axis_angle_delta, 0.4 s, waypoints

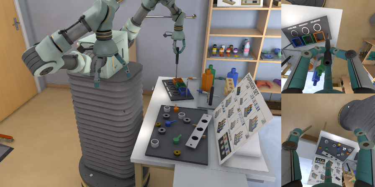R 278 -419 1175, 0 0 -100, 0 100 0, 142, tips 0 -82 147, 71 41 147, -71 41 147. L 354 407 1032, 1 0 -100, -71 71 -1, 14, tips 0 14 146, 13 -7 146, -13 -8 146. Base. Camera 726 -1138 1537, -35 81 -47, 92 38 -2

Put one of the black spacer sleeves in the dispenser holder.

right position: 0.0 0.0 0.0; thumb: 0.0 0.0 0.0
left position: 0.1 0.0 -7.3; rotation: -0.69 0.20 0.70 0.1; gripper: 0.0; thumb: 0.0 -0.9 -0.5; index: -1.3 0.6 -0.7; middle: 1.3 0.8 -0.8
base: 0.0 0.0 0.0
